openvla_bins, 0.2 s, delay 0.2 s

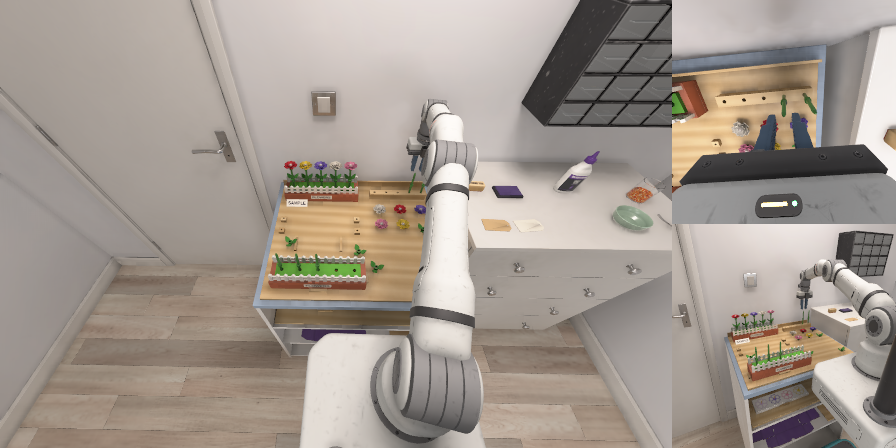R 319 -222 974, 0 63 78, 100 2 -1, 22. Base. Head 2 51. Camera 793, 0 -63 -78

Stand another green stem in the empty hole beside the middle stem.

128 143 145 128 128 128 51 128 128 128 128 128
